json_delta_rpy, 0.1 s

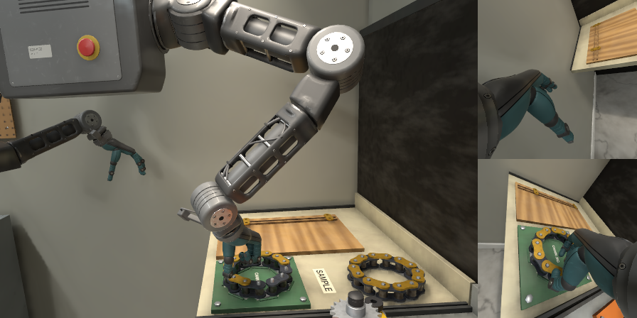R -31 -328 65, 3 5 -100, 88 -47 1, 18, tips 17 24 106, 17 70 107, 6 44 74, -10 41 65. L 352 121 209, -1 -1 -100, -71 71 0, 96, tips 15 12 123, 21 -106 124, 4 -106 125, -13 -107 122. Base. Camera -713 -439 456, 97 14 -18, 14 -99 -5

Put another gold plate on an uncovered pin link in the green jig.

{"right": {"position": {"x": 15.5, "y": 0.8, "z": 2.9}, "rotation": {"roll": -0.2, "pitch": -0.1, "yaw": -1.8}}}
